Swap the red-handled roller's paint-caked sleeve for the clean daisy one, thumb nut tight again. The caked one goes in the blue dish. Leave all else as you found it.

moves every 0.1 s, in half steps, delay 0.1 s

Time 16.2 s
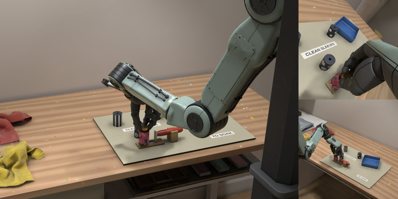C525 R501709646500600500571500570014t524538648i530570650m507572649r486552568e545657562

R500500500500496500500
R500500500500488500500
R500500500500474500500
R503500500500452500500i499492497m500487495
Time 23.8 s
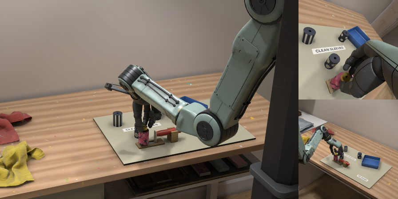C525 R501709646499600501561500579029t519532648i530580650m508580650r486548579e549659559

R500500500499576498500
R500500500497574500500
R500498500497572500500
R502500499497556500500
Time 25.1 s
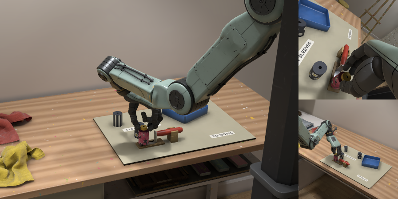C525 R501710646500600500598500517022t519535649i530576650m508575650r486548579e533647575

R500498500500498500500t500498500i500496500m500495500
R500500500500492500500i500496500m500500499
R500500500500474500500i500496500m500501499
R500500500500456500500t500501500i501500500m500499500
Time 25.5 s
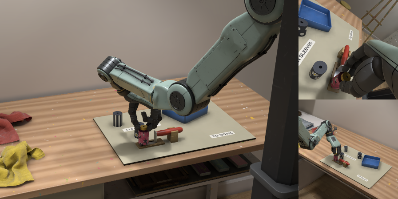C525 R501710646500600500596500527022t519533649i530573650m508574649r486548579e535649573

R500500500500440500500t500505499i500499499m500497500
R502500499500430500500t501509498i499497499m500495499r500500497
R502500499501426502500t501509498i499496499m500495498r500500496
R500500500503426500500t500508498
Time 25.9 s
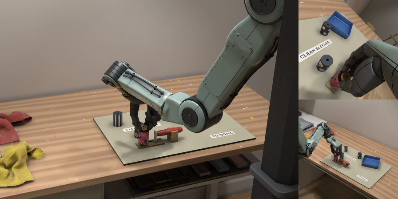C525 R501710645500600499571501570018t520535648i530573650m508572650r486548577e545657562

R500500500503426500500i500496499r500500497
R500500500501426502500r500500497
R500500500501428502500r500501497
R500500500501430502500r500501497
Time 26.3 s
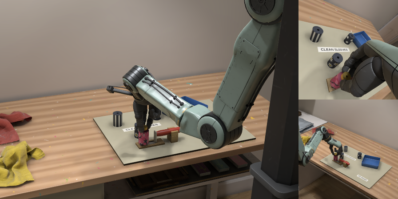C525 R501710645500600500523500597018t520535648i531573650m508572649r486549573e557663553

R500500500500432500500
R501500502498436501500r500501497
R501500502500440503500
R500500500500442503500
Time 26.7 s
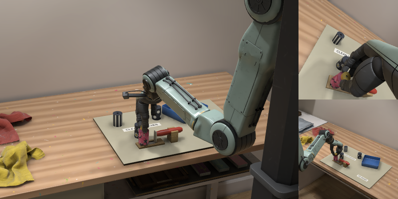C525 R501710646500600500474500597018t520536648i531573650m508572649r486550569e564665549

R500500500500442503500t499507499r500501498
R500500500500442500500
R500500500500442500500
R500500500498442501500
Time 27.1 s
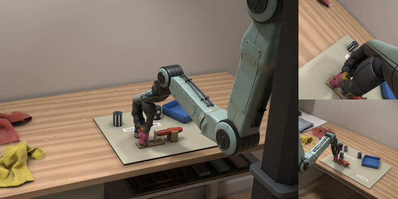C525 R501710645500600500435500576018t520535649i531572650m508572649r486551567e566665551

R501500502498440501500
R501500502500436500500
R500500500500432500500
R500500500500430500500
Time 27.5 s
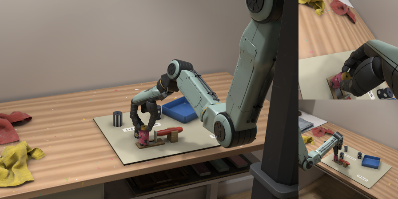C525 R501710645500600501407500537018t520535649i531572650m508572649r486551567e565662560

R501500502497428500500
R500500500497426500500
R500500500499424498500
R500500500499424498500
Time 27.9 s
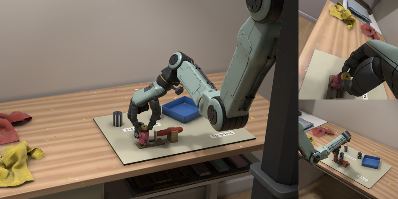C525 R501710646500600501402500482018t520535649i531572650m508572649r486551567e560656575

R500500500499424498500
R500500500499426498500
R500500500499426498500
R500500500499424498500
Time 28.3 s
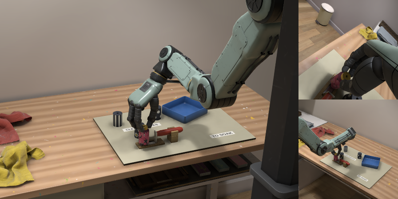C525 R501710646499600501427500432018t520535649i531572650m508572649r486551567e553646590

R500500500499424498500
R502500499500426497500
R502500499500426497500
R500498500500424497500t499508498m500496499r500501500
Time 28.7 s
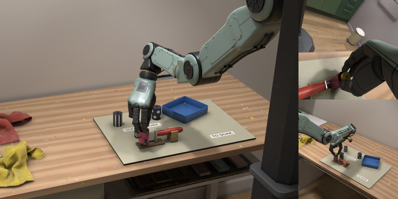C525 R501710646498600500482500402017t520535649i531572650m508572649r486551567e542632602

R500498500500438497500
R500500500500458497500
R502500499500476497500
hold
